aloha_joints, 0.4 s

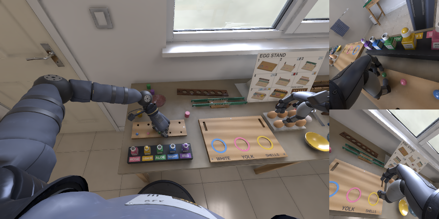R joints 87 93 -80 128 73 -66 39, 439 -381 1033, 0 0 -100, 100 0 0, 29, tips 15 25 124, 23 69 125, 6 69 125, -10 40 66, -22 39 59. L joints 79 35 -112 93 120 -50 -84, 415 83 790, 0 0 -100, 54 84 0, 13, tips 17 -27 107, 17 -67 107, 6 -43 75, -10 -40 66, -21 -39 59. Torso joints 693. Base. Head 9 53. Camera 124 11 1397, 60 9 -79, 15 -99 0
[1.379, 0.606, -1.961, 1.630, 2.102, -0.876, -1.460, 0.14, 0.017, -0.027, 0.107, 0.017, -0.067, 0.107, 0.006, -0.043, 0.075, -0.010, -0.040, 0.066, -0.021, -0.039, 0.059, 1.517, 1.629, -1.391, 2.233, 1.266, -1.144, 0.676, 0.30, 0.015, 0.025, 0.124, 0.023, 0.069, 0.125, 0.006, 0.069, 0.125, -0.010, 0.040, 0.066, -0.022, 0.039, 0.059, 0.693, 0.000, 0.000, 0.000, 0.155, 0.918]

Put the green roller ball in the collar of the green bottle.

[1.378, 0.606, -1.961, 1.630, 2.101, -0.875, -1.462, 0.06, 0.017, -0.032, 0.107, 0.017, -0.062, 0.108, 0.006, -0.043, 0.075, -0.010, -0.040, 0.066, -0.021, -0.039, 0.060, 1.517, 1.628, -1.391, 2.233, 1.265, -1.144, 0.677, 0.30, 0.015, 0.025, 0.124, 0.023, 0.069, 0.125, 0.006, 0.069, 0.125, -0.010, 0.040, 0.066, -0.021, 0.039, 0.059, 0.693, 0.000, 0.000, 0.000, 0.155, 0.918]
